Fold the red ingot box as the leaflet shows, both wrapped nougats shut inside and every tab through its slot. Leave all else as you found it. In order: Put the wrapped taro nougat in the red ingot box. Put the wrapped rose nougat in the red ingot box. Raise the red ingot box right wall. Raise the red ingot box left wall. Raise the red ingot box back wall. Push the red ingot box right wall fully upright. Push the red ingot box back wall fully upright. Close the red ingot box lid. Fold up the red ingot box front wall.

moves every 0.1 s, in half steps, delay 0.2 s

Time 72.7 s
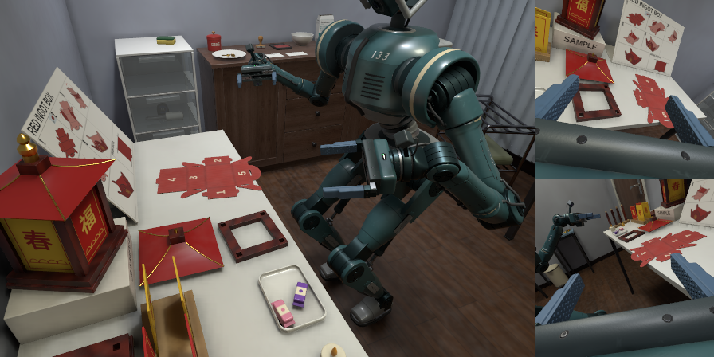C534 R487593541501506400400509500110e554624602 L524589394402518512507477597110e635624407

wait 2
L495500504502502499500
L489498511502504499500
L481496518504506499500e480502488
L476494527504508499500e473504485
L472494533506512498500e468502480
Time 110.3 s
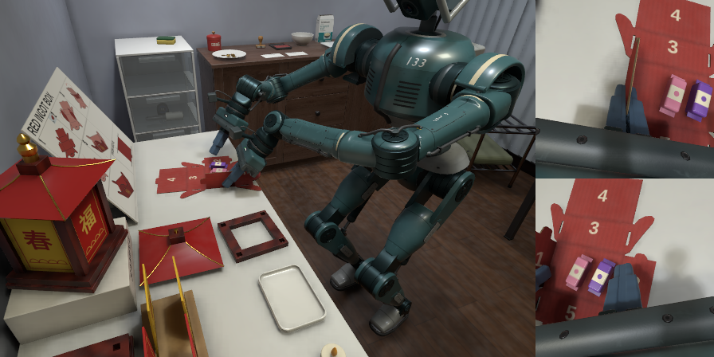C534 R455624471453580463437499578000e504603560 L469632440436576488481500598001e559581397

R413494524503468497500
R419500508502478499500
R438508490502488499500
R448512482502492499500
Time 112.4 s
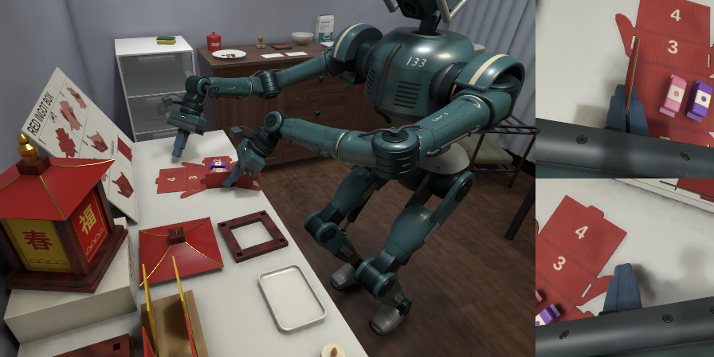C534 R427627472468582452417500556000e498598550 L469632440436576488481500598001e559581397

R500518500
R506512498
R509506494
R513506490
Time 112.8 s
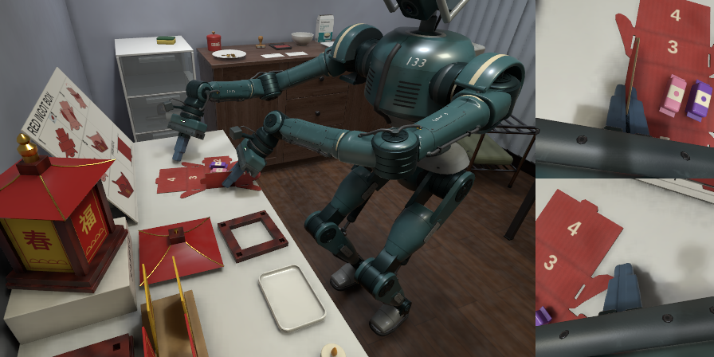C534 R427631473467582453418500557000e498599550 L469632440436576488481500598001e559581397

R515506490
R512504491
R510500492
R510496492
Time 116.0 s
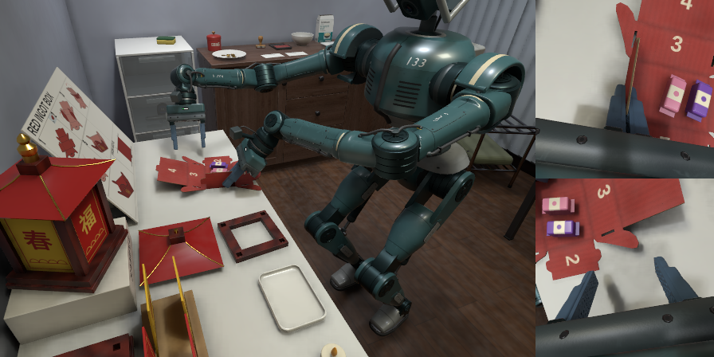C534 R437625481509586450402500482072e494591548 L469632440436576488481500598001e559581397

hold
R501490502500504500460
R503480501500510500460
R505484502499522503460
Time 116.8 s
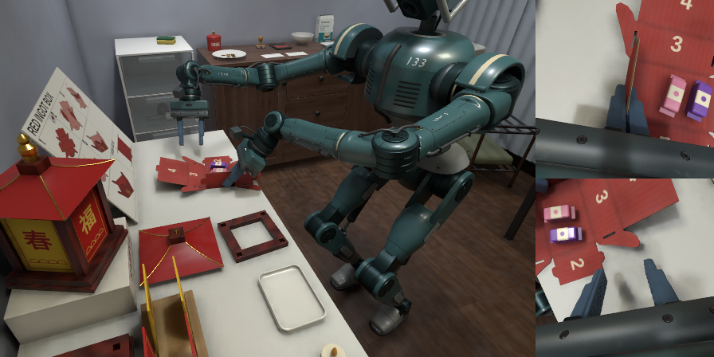C534 R438622481499586449400498500039e497593555 L469632440436576488481500598001e559581397

R512500502496538501500
R512500502496538501500
R513500501496536501500
R512500504496536501500
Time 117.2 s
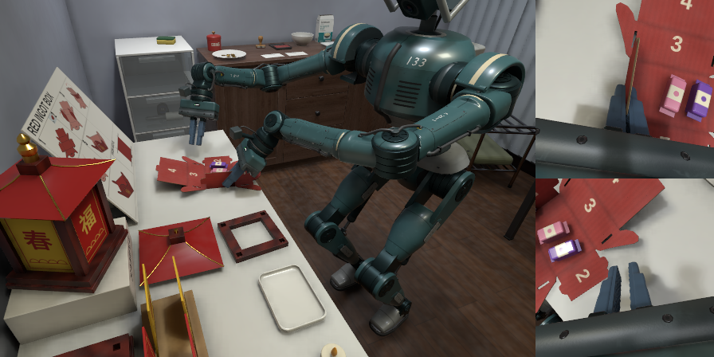C534 R441621481483584449404497528003e501596563 L469632440436576488481500598001e559581397

R512500504496538501500
R512500504496538501500
R512500504498536501500
R512502504497536499500
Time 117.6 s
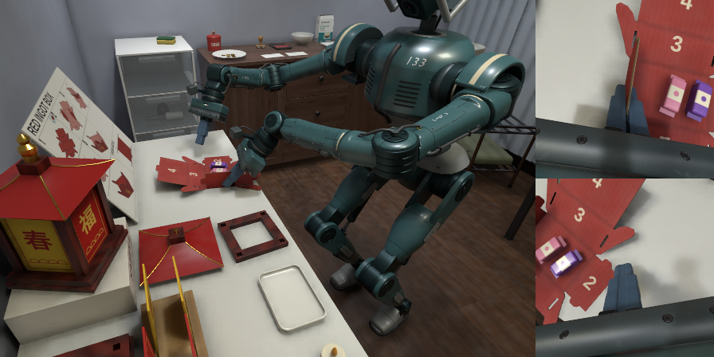C534 R444621482470583453413497550000e503596567 L469632440436576488481500598001e559581397

R513502506496538501500
R513502506496538501500
R513500506496538501500
R513500506498536501500
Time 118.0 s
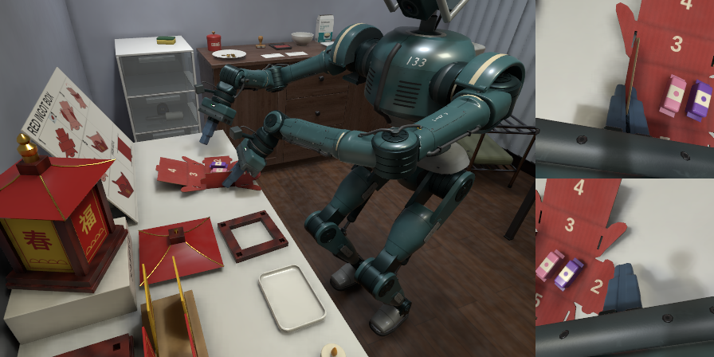C534 R447621483455581462433497574000e505598568 L469632440436576488481500598001e559581397

R513500506498536501500
R513500506496538501500
R516502507496538501500
R515508505498532501500
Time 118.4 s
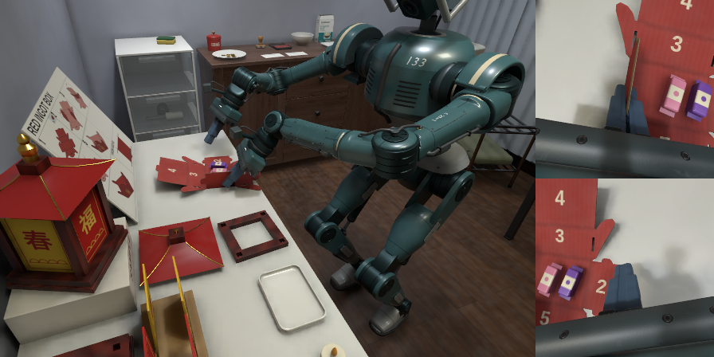C534 R450621484445580475456498590000e505601565 L469632440436576488481500598001e559581397

R510514504498526501500
R506524504497518499500
R503528501
R500520500
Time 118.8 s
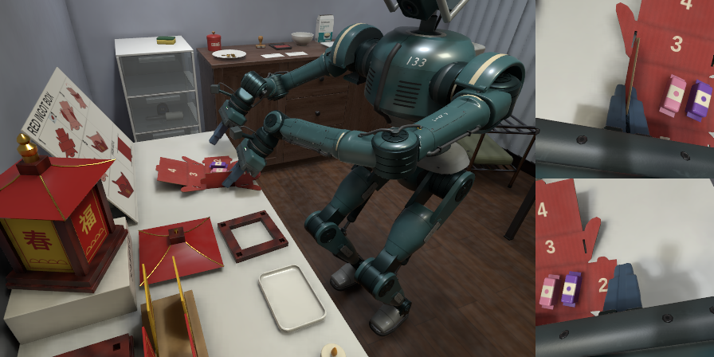C534 R453622485440578485475500597000e505604562 L469632440436576488481500598001e559581397

hold
hold
hold
hold
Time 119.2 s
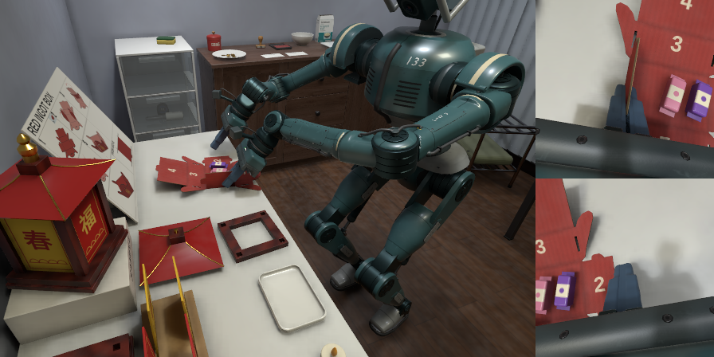C534 R453626485440579486478500598000e506605562 L469632440436576488481500598001e559581397

hold
R497500499
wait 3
R500514496
R500524494500498500500
R500526494
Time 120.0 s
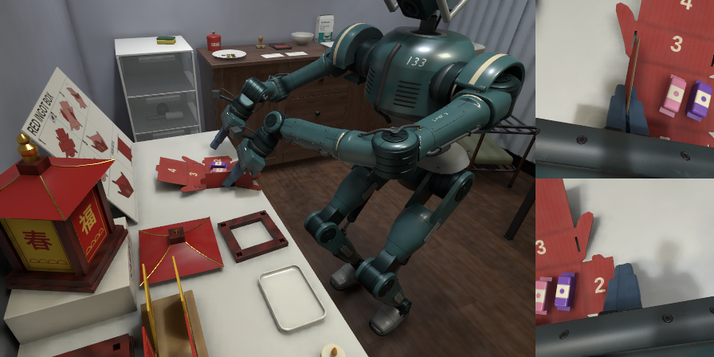C534 R453626485440579486478500598000e506605562 L469632440436576488481500598001e559581397

R499520496
R502514493
R503506490
R503506486
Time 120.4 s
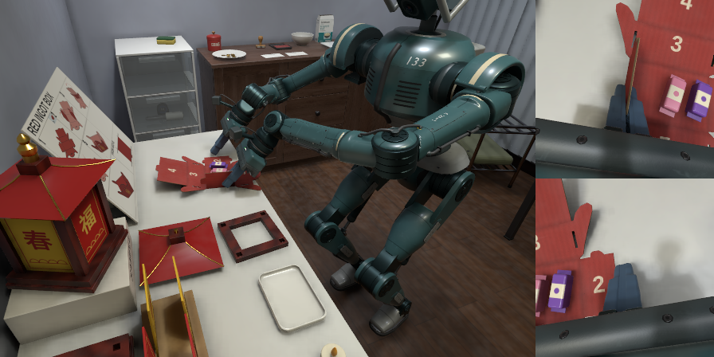C534 R453631484440579486478500597000e507607561 L469632440436576488481500598001e559581397

R503504481
R503502486
R503500486
R504496488
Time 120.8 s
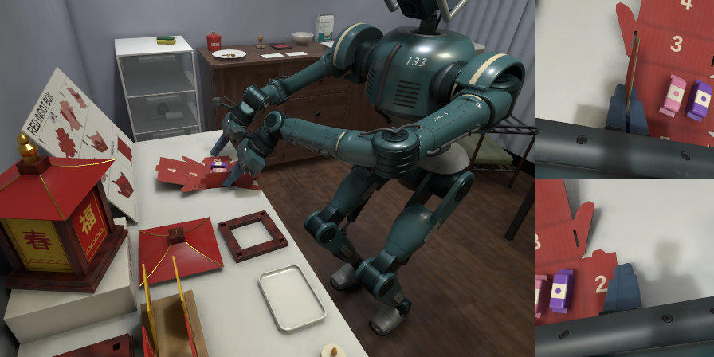C534 R453631483439578487478499598000e507608560 L469632440436576487481500598001e559581397

R504492490
R504486490
R504484488
R505480485
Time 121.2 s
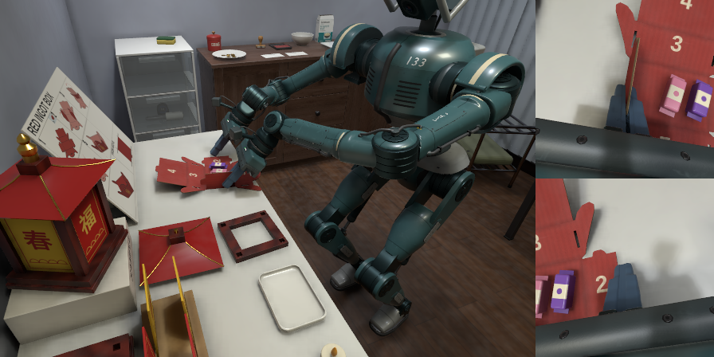C534 R453630482439579488479499598000e506607558 L469632439437576487481501598001e559581397

R506478483
R505478481
R505482481
R502492499
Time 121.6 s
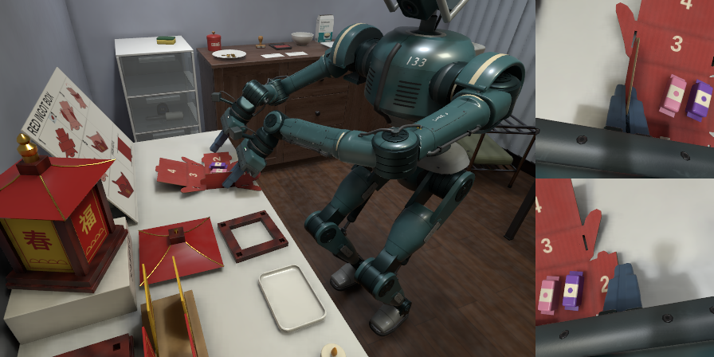C534 R454626481439578487479499598000e505607557 L469632439437576487481501598001e559581397

R497504520
R495518526
R495528519
R498528507
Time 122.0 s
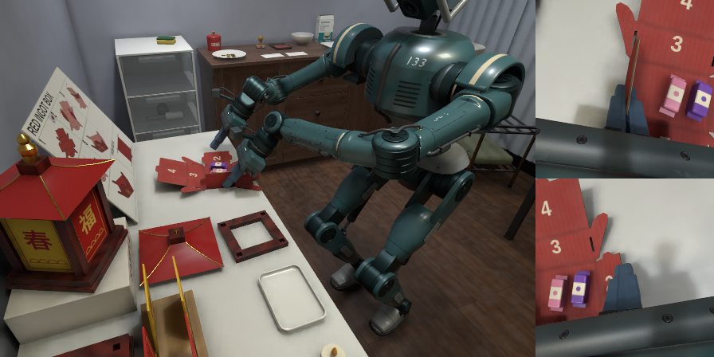C534 R454624481440579486478500597000e504606557 L469632439436576487481500598001e559581397

R499524498
R500514489
R503504486
R499492487
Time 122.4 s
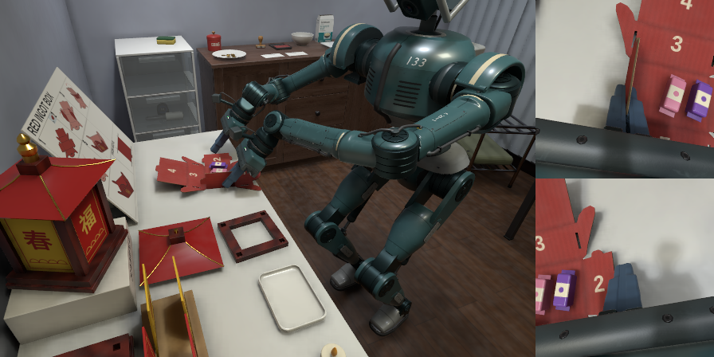C534 R453629483440579486477500597000e506607561 L469632440436576487481500598001e559581397

R497482486500498500500
R498478484500492500500
R501478480500486500500
R503480475500480500500
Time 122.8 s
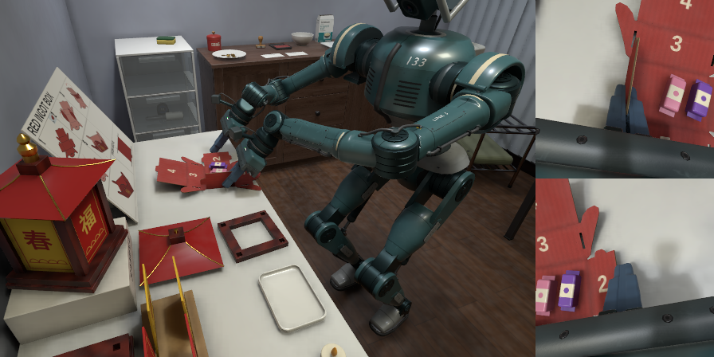C534 R453627481440579486477500597000e505606558 L469632440437576487480500598001e559581397

R503484471500474500500
R507496469499466498500
R510508470499462498500
R508514471501462497500
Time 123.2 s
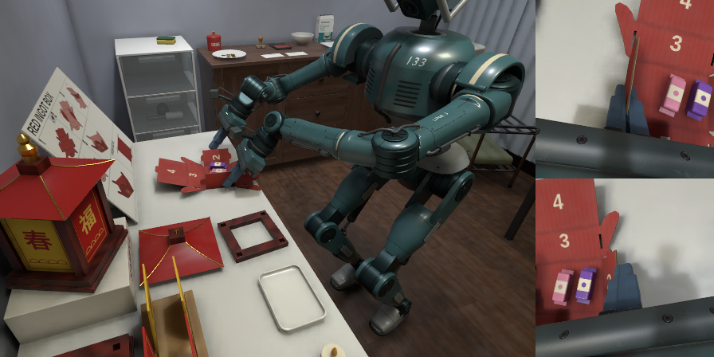C534 R453623477442578479465499594000e504605557 L469632440437576487480500598001e559581397

R500506474501462497500
R486496493501462497500
R467488515501462497500
R436486528501464497500
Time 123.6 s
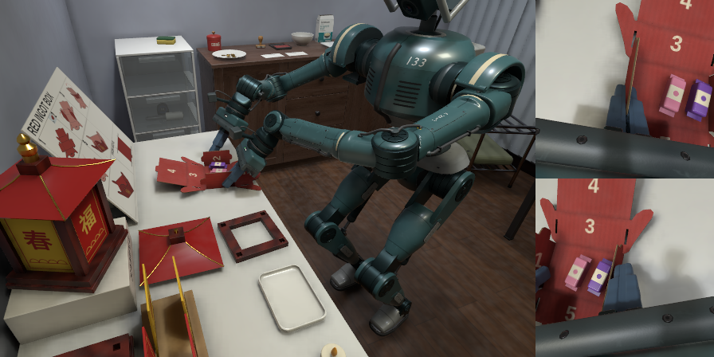C534 R455624470453580463438500578000e503602560 L469632440437576487480500598001e559581397

R413492526502468499500
R418500509502478499500
R439506492502486499500
R466498496502482499500
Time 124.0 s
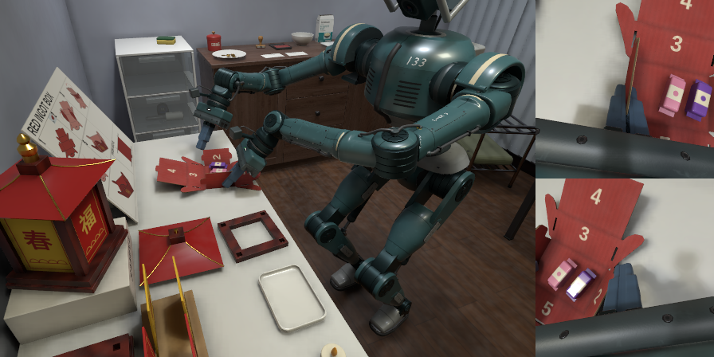C534 R442622476463581454422500563000e501598562 L469632440436576487481500598001e559581397

R485486510502474499500
R490480519503468501500
R494484517504466500540
R498494512504464499540
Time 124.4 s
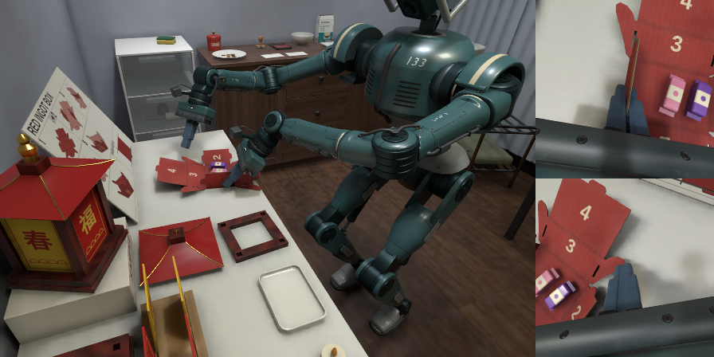C534 R433620477473582450412500548000e498594557 L469632440436576488481500598001e559581397

R505506507504466499540
R503508503502480499540
R501504502500494500540
R500502500500500500540
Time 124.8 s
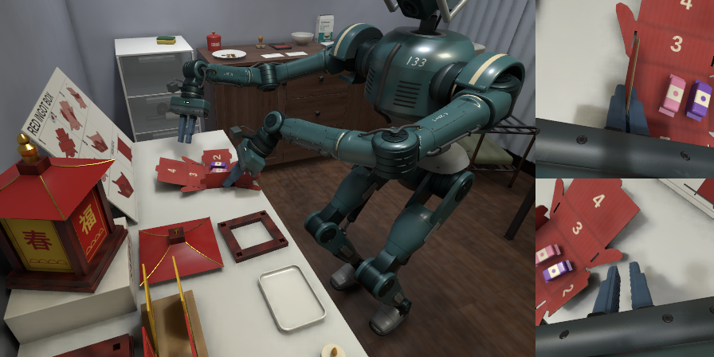C534 R433619479486584447403500525023e497592555 L469632440436576488481500598001e559581397

R500502500500500500536
hold
hold
hold
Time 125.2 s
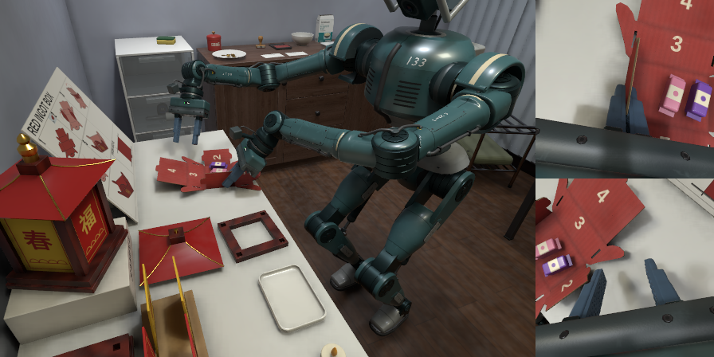C534 R434619479487584447403500524059e497593555 L469632440436576488481500598001e559581397

hold
R503508501503486501500
R506514504504470500500
R509516505504464500500
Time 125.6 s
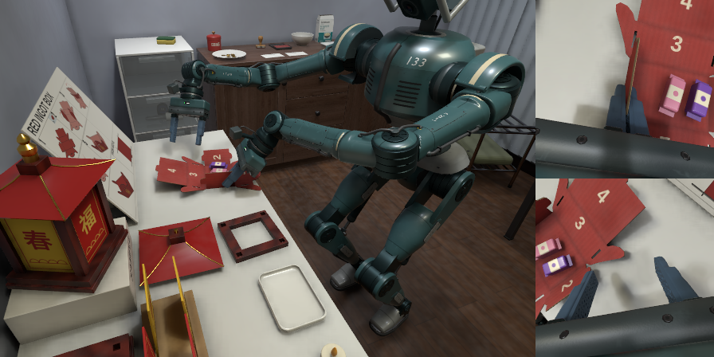C534 R434619479487584447403500523072e497592555 L469632440436576488481500598001e559581397

R509516505504466500500
R509516505504468499500
R509514505504470499500
R506510504502478499500
